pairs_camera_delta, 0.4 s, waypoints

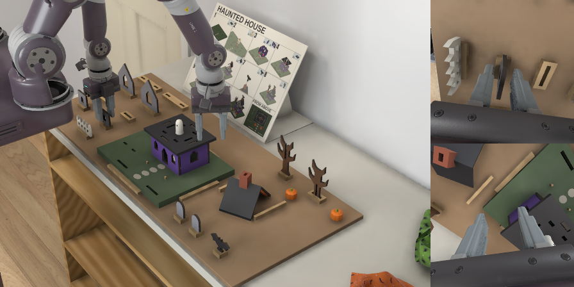R -10 -25 1783, 1 84 54, -100 4 -4, 47. L -325 -87 2093, 1 84 54, 80 -33 49, 28. Base. Camera 1107, -2 -84 -54

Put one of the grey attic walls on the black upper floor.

R: position x=+79 y=+69 z=-58 rotation rx=+0.4 ry=+25.9 rz=+16.4 | L: position x=+0 y=+0 z=+0 | base forward=+0 left=+0 turn_left=+0.0
